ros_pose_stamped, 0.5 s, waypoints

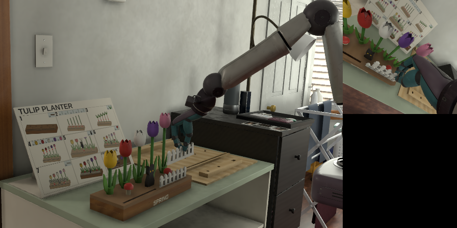R 554 199 159, -5 -5 -100, 100 3 -5, 0, tips 15 40 124, 24 55 125, 6 55 125, -10 43 56, -22 42 51. Base. Camera -197 1248 495, 60 -78 -17, -79 -62 5
pose: {position: {x: 0.5535, y: 0.1989, z: 0.1587}, orientation: {x: -0.694, y: -0.719, z: 0.035, w: 0.001}}
gripper: {position: 0.0000}
thumb: {thumb_x: 0.0152, thumb_y: 0.0404, thumb_z: 0.1245}
index: {index_x: 0.0238, index_y: 0.0550, index_z: 0.1253}
middle: {middle_x: 0.0064, middle_y: 0.0550, middle_z: 0.1255}
ring: {ring_x: -0.0099, ring_y: 0.0432, ring_z: 0.0559}
little: {little_x: -0.0220, little_y: 0.0422, little_z: 0.0509}
base: {forward: 0.0000, left: 0.0000, turn_left: 0.000}

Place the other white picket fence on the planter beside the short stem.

pose: {position: {x: 0.5541, y: 0.3734, z: 0.1327}, orientation: {x: -0.688, y: -0.724, z: 0.049, w: -0.011}}
thumb: {thumb_x: 0.0163, thumb_y: 0.0518, thumb_z: 0.1203}
index: {index_x: 0.0226, index_y: 0.0495, index_z: 0.1234}
middle: {middle_x: 0.0059, middle_y: 0.0483, middle_z: 0.1224}
ring: {ring_x: -0.0100, ring_y: 0.0434, ring_z: 0.0558}
little: {little_x: -0.0217, little_y: 0.0422, little_z: 0.0508}
base: {forward: 0.0001, left: 0.0000, turn_left: 0.000}
